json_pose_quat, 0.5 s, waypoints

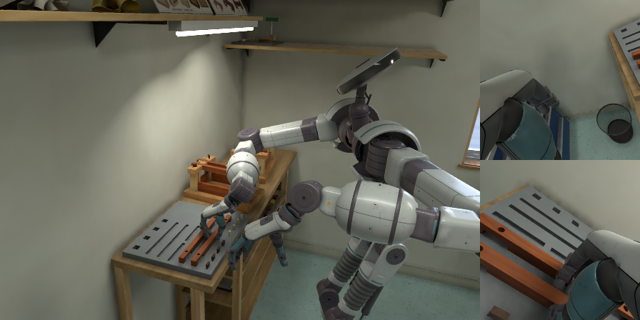R 635 43 56, 1 -1 -100, 94 -35 1, 20, tips 21 37 154, 30 78 155, 6 76 154. L 477 496 267, 0 0 -100, -100 0 0, 119, tips 22 14 152, 30 -130 154, 6 -130 154. Base. Camera 563 1358 920, -2 -93 -37, -100 2 2
{"right": {"position": [0.635, 0.043, 0.056], "rotation": [0.006, 0.821, 0.570, 0.001], "gripper": 0.020, "thumb": [0.021, 0.037, 0.154], "index": [0.030, 0.078, 0.155], "middle": [0.006, 0.076, 0.154]}, "left": {"position": [0.477, 0.496, 0.267], "rotation": [0.000, -0.707, 0.707, 0.000], "gripper": 0.119, "thumb": [0.022, 0.014, 0.152], "index": [0.030, -0.130, 0.154], "middle": [0.006, -0.130, 0.154]}, "base": [0.000, 0.000, 0.000]}

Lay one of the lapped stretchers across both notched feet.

{"right": {"position": [0.636, 0.044, 0.051], "rotation": [0.001, 0.821, 0.570, -0.001], "gripper": 0.001, "thumb": [0.025, 0.069, 0.142], "index": [0.029, 0.059, 0.148], "middle": [0.006, 0.068, 0.150]}, "left": {"position": [0.479, 0.496, 0.266], "rotation": [0.000, -0.707, 0.707, 0.001]}}
